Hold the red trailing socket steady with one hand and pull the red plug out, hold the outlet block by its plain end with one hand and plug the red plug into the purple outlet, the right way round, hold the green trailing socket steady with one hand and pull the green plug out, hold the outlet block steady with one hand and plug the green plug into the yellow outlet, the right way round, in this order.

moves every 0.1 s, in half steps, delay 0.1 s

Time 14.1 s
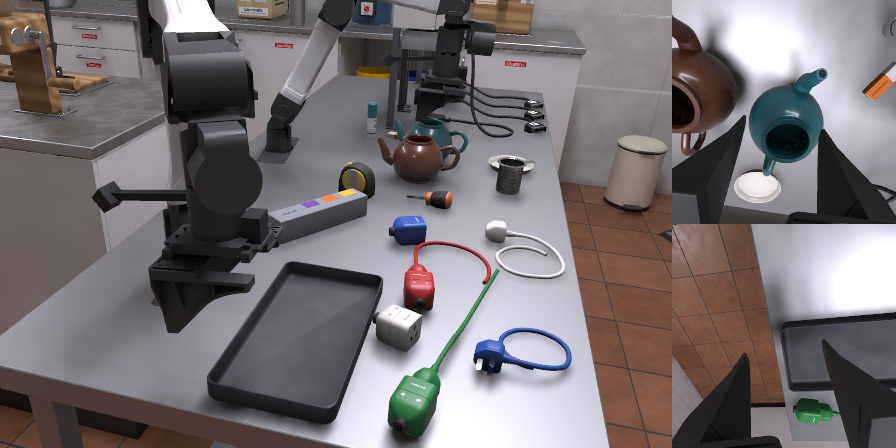C526 R463597386499600500513500599075 L549597585498600500513500599075

hold
R508502506502494500500 L494492488500498498500
R520502512504486500500 L484478468500496494500
R534504524508476502500 L473472444498492492500
R546508535510468502500 L463472423496490494500
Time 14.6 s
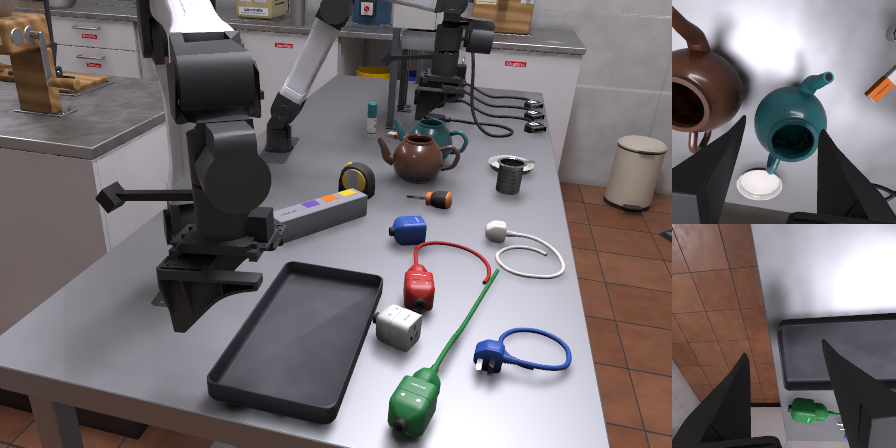C526 R466597388499600502505498600075 L546594580501600499510500599075

R555510543512460502500 L451480409496486500500
R561512549512456500500 L443488399496482504500
R569512555512450500500 L433496389496480506500
R575514563510446500500 L430502383496478508500
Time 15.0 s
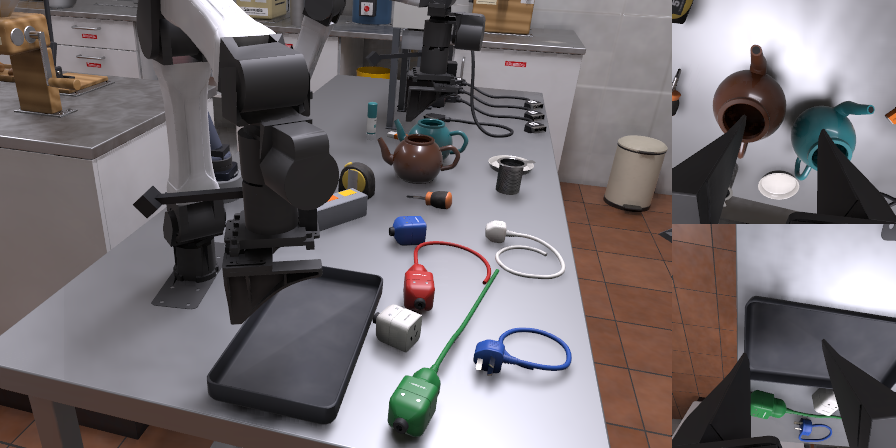C526 R478599396497600508477491597075 L536592561499600497499503600075

R579512565510444500500 L426508381498476510500
R579512569508442500500 L424512381498474510500
R581512571506440500500 L420518379498474510500
R585514573504438498500 L420522379500472512500
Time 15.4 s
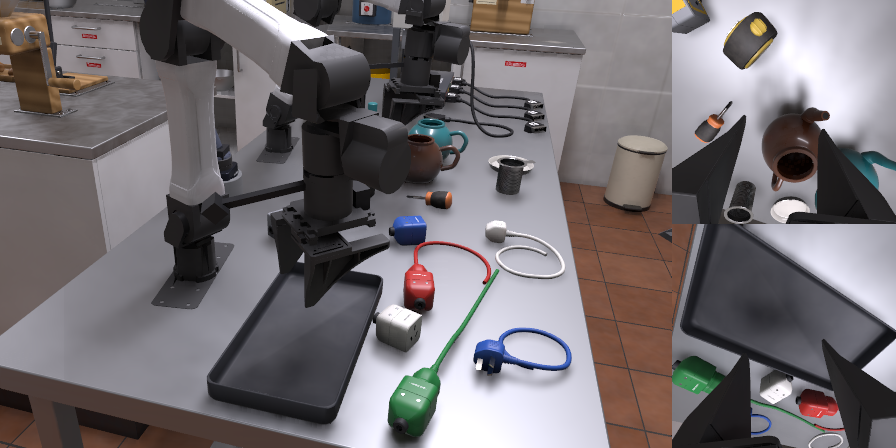C526 R493601408494599511442488581075 L522594538494600494483505598075

R585514573504440496500 L418526379500470512500
R587514571502442492500 L414530383500470512500
R585512569500446490500 L414530383500470510500
R585512569498448490500 L414532387500472510500
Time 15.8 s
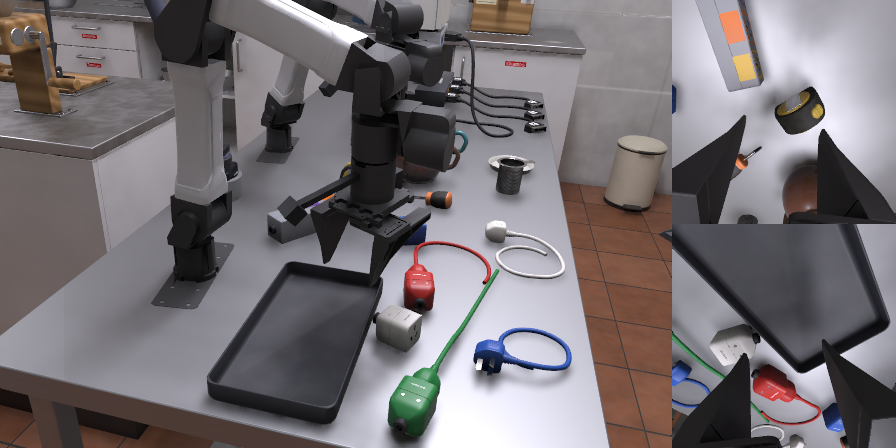C526 R509604421494599510416490553075 L507599515489599491463504593075

R581514567498450490500 L415532391498472510500
R577514565498454490500 L419530395498472510500
R567514557498460490500 L427526403496474510500
R561514551496464492500 L431526413496476510500
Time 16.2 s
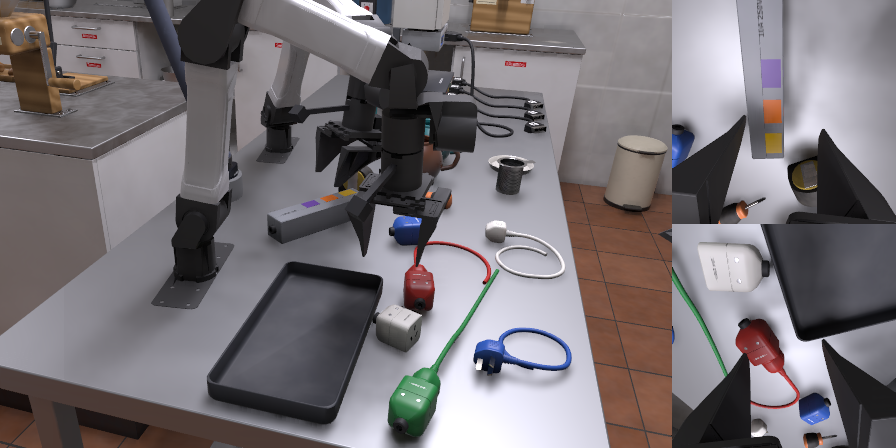C526 R523606432498600507403496525075 L492604496484598488447502585075

R553516545496468494500 L437526425498478508500
R544514537498476494500 L447524439500482508500
R530510524498484496500 L465518458
L482510478500496504500
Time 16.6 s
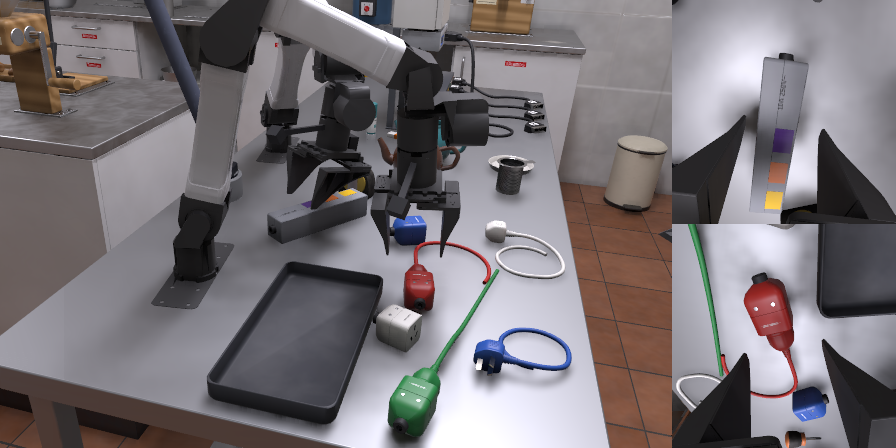C526 R531609439500600506400499509075 L482609484482597485437500578075

L492504490
hold
R506500500500498498479 L498502496500500500489
R506514500500494500500 L494512492498498502500
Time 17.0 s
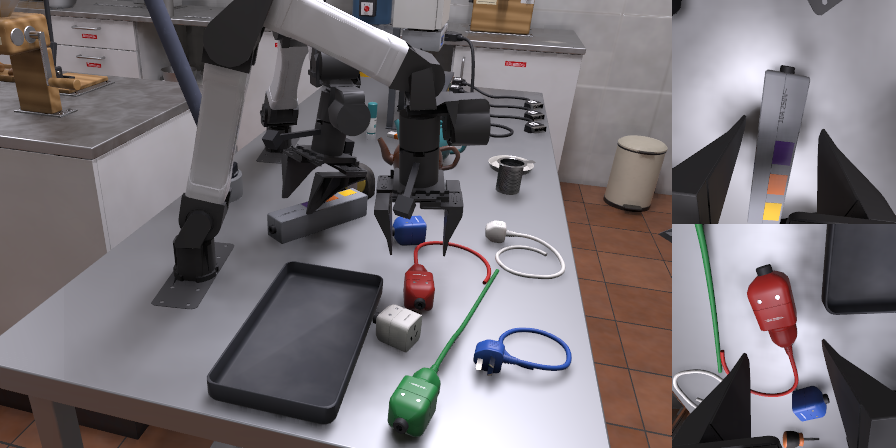C526 R531609439500600505400500508066 L481609484481597485437500577065

R504534504500488500500 L486530486494496506500
R500556504500486502500 L482548484494494508500
R496570502500488502500 L482558488496496506500
R496566502 L488550492498498504500
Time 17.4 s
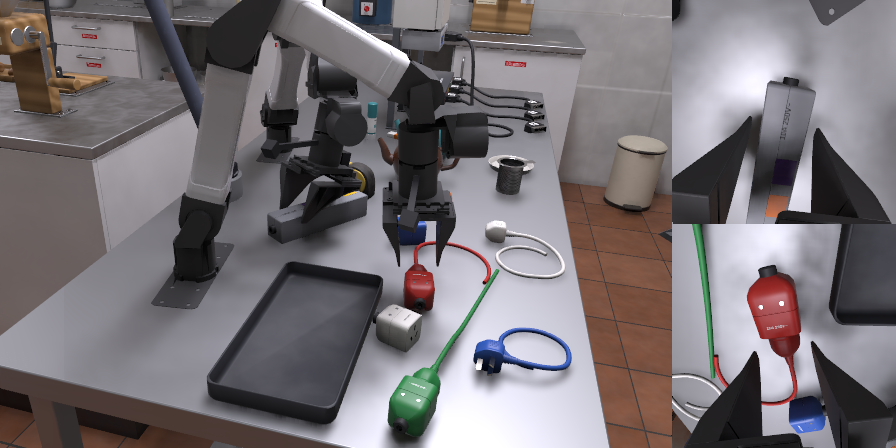C526 R532617440499600506400499500054 L479616481479596481434501575064

R496550502 L494540498
R498530502 L496526500
R500516502 L494516502
R500510502502498502500
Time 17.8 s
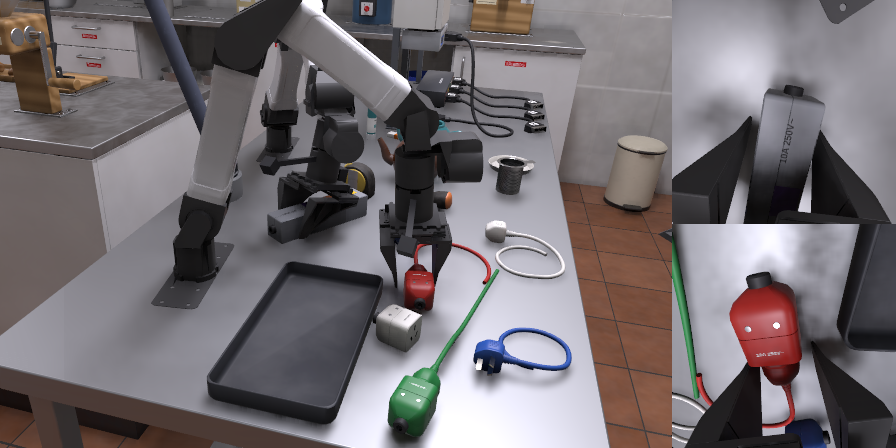C526 R532623440500600505400500500054 L479620480478595480434501575064

R498506502
R498504504500498502460 L494508502502500502460
R500504502500498500460 L496508502502500502460
R498504500500500500460 L498506502500500502460
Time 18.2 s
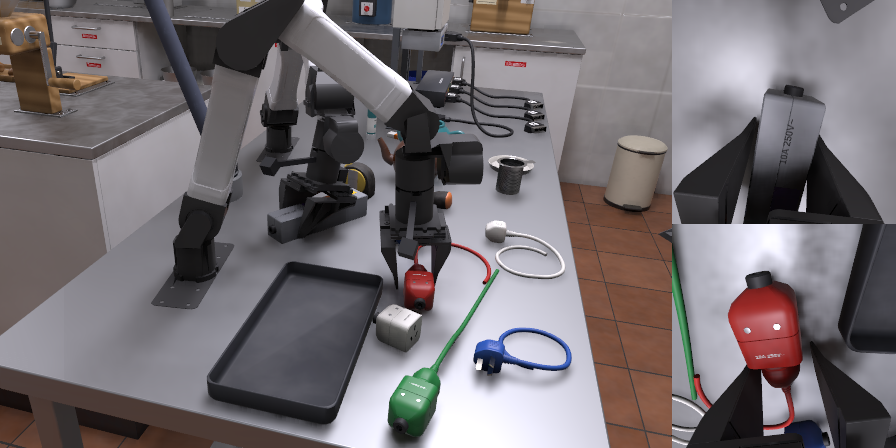C526 R532624440500600506400500499034 L479620480478595480434501575044

R496504502500498502466 L498506502500500502490
R496504500 L494508502502500502490
L494508502502500502490
hold
L496508504502502502500
L494508506502506502500
L492508510500514502500
L486508514500524500500
